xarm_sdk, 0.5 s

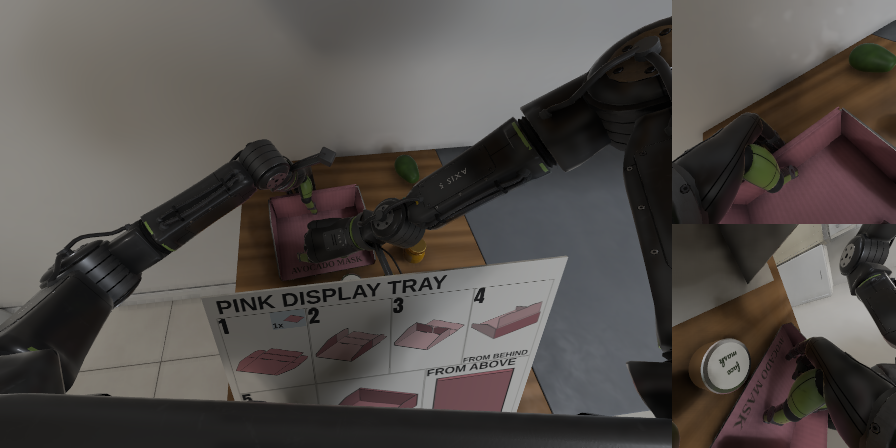R 402 39 24, 47 12 -88, -27 96 -1, 57, tips 15 -2 125, 14 96 125, 6 43 74, -10 40 66, -21 39 60. L 528 70 25, -13 -28 -95, -99 -5 15, 12, tips 16 -23 124, 18 -51 125, 4 -50 125, -12 -48 120, -27 -48 109. Base. Head 2 56. Camera 96 3 575, 56 2 -83, 3 -100 0
right.set_servo_cartesian([401.6, 39.2, 23.6, -179.4, 28.8, -164.0])
right.set_gripper_position(506)
right.move_thumb(14.6, -2.3, 124.6)
right.move_index(14.4, 96.4, 125.0)
right.move_middle(6.1, 43.4, 74.3)
right.move_ring(-9.5, 40.1, 65.9)
right.move_little(-20.8, 39.4, 59.5)
left.set_servo_cartesian([528.0, 70.5, 25.0, 171.2, -15.6, -84.8])
left.set_gripper_position(110)
left.move_thumb(16.0, -23.2, 124.4)
left.move_index(17.5, -51.3, 124.8)
left.move_middle(3.7, -49.9, 124.8)
left.move_ring(-12.3, -47.7, 120.4)
left.move_little(-27.4, -48.4, 109.2)
base.move(0.0, 0.0, 0.0)
head.move(2.0, 55.7)

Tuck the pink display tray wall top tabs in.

right.set_servo_cartesian([412.5, 34.5, 4.7, -179.4, 30.4, -165.8])
right.set_gripper_position(362)
right.move_thumb(15.3, 1.4, 125.2)
right.move_index(15.7, 92.3, 126.2)
right.move_middle(6.1, 43.5, 70.1)
right.move_ring(-9.5, 40.1, 61.7)
right.move_little(-20.8, 39.4, 56.5)
left.set_servo_cartesian([527.8, 69.9, 26.5, 169.2, -15.2, -85.1])
left.set_gripper_position(0)
left.move_thumb(17.8, -53.9, 113.5)
left.move_index(19.5, -35.8, 118.2)
left.move_middle(4.7, -42.8, 121.7)
left.move_ring(-12.0, -45.8, 119.5)
left.move_little(-27.5, -48.8, 109.1)
base.move(-0.2, -0.1, 0.0)
